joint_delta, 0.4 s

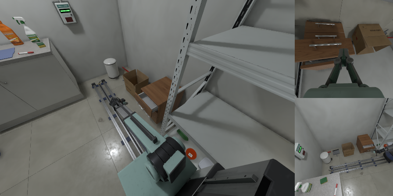R joints -3 73 139 35 -41 -62 98, 720 -98 487, 29 -57 -77, 95 25 16, 0. Torso joints 362. Base. Camera 19 124 1350, 54 -39 -74, -59 -81 0

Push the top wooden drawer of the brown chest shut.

R571460483486510558358500
